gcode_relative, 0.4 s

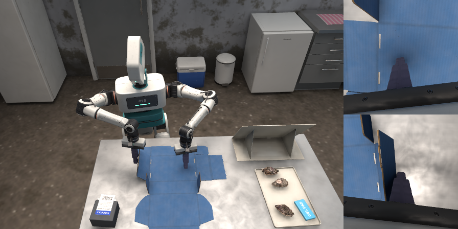R 500 -89 75, 13 -4 -99, -36 -93 -1, 0. L 549 206 17, 14 -2 -99, 5 -100 2, 0. Base. Camera 1539 -29 1333, -74 12 -66, 17 98 -2

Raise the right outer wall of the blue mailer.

T1 G91 G1 X7.4 Y43.3 Z-2.6
